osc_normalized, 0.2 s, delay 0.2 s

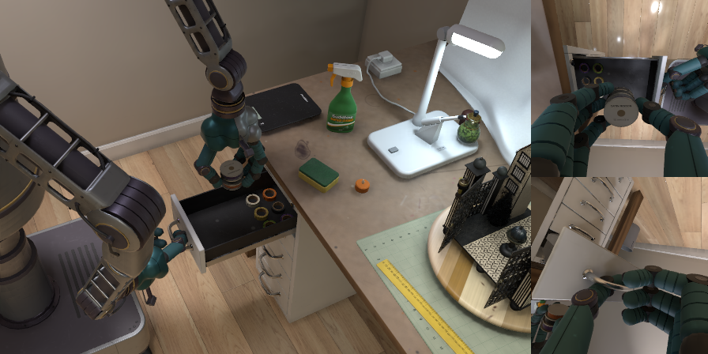R 464 -165 42, 76 55 -35, -65 64 -41, 0, tips 0 0 232, 37 18 174, 0 18 173, -37 18 174. L 642 -183 245, 3 -1 -100, -100 -1 -3, 61, tips 0 48 232, 37 -24 234, 0 -42 234, -37 -15 235. Camera 198 -1189 1378, 33 61 -72, 89 -45 3

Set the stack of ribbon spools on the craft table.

[0.000, 0.000, 0.000, 0.000, 0.000, 0.000, 1.00, 0.000, 0.000, 0.000, 0.000, 0.000, 0.000, 0.000, 0.000, 0.000, 0.000, 0.000, 0.000, 0.089, 0.007, 0.170, 0.000, 0.000, 0.000, 0.54, 0.000, 0.000, 0.000, 0.000, 0.000, 0.000, 0.000, 0.000, 0.000, 0.000, 0.000, 0.000]
